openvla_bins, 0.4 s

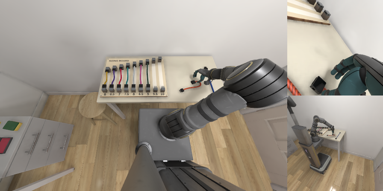R 377 -119 681, 0 41 91, -28 -88 39, 36, tips 12 15 105, 18 63 106, 3 64 105. Base. Head 0 66. Camera 1416, 0 -41 -91

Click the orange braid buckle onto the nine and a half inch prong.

125 136 142 128 127 127 115 128 128 128 128 128 128 128 128 128 128 128 128 128 128
